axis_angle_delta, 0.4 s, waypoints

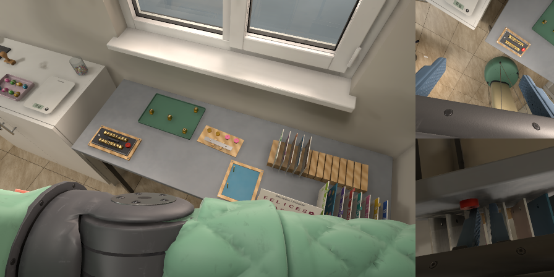R 243 -792 782, 78 -26 -57, 31 95 0, 15. L 678 423 1416, 0 0 -100, 0 -100 0, 110. Base. Camera 46 -337 1783, 51 7 -85, 7 -100 -4

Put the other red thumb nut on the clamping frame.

right position: -0.1 0.0 0.3; rotation: 0.43 0.90 0.00 1.8; gripper: 1.5
left position: 0.0 -0.1 0.0; rotation: -0.51 -0.86 0.04 0.1
base: 0.0 0.0 0.0
